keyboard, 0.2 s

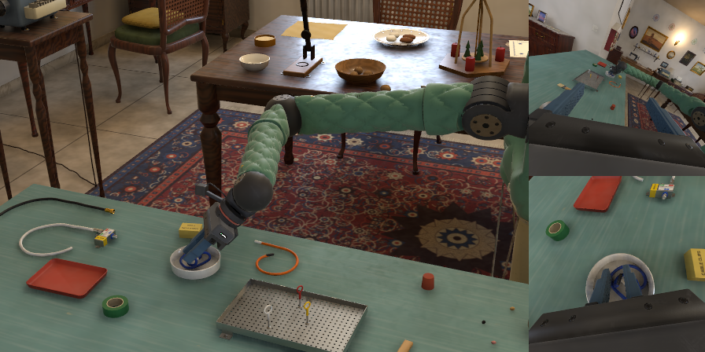R -198 955 1502, -71 70 -8, -11 0 99, 22. L 578 712 1215, -94 7 34, 32 -21 93, 110. Camera 1789, -1 45 89, 100 3 0

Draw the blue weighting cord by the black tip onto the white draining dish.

R> d1 r9
